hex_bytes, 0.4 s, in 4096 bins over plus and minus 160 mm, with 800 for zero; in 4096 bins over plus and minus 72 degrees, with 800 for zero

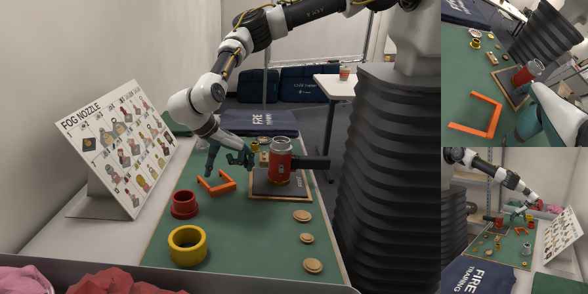R 13 396 715, 0 100 -1, 94 0 33, 96, tips 15 -12 123, 24 104 124, 6 106 125, -10 40 66, -21 39 59. Base. Camera 490, -1 42 91, 100 2 0

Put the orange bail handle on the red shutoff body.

95B77595C7FC7F772A000800800800800800800800800800800800800800800800800800800
